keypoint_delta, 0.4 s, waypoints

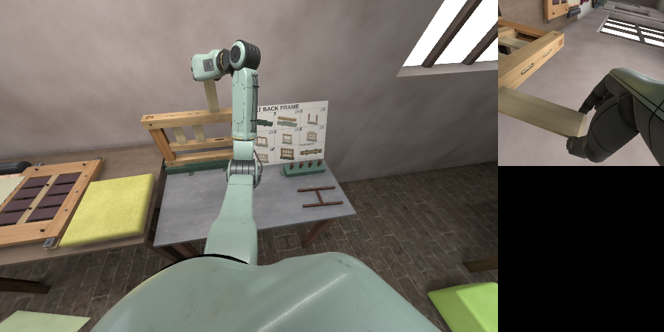R -166 278 714, -15 43 89, -99 -1 -17, 25, tips 18 26 148, 19 86 150, 8 54 76, -13 52 68. Base. Head -40 50. Camera 834, 0 77 64, 100 0 0

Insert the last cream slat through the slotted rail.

R499600502486501496516501501t505526494i504474493m500500500r500500500 B500500500 E501500
